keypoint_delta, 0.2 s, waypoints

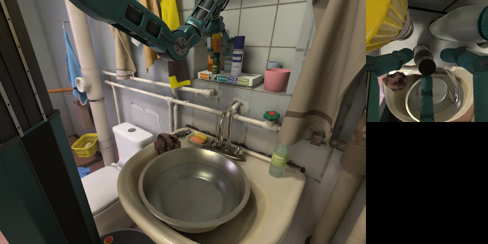R 152 76 868, 26 95 17, 46 3 -89, 44, tips 0 -31 153, 26 15 152, -26 15 153. Base. Camera 577, -1 42 91, 100 1 0

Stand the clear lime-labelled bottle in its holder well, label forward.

R464470473505483549535493492t500482500i516509500m484510500 B500500500
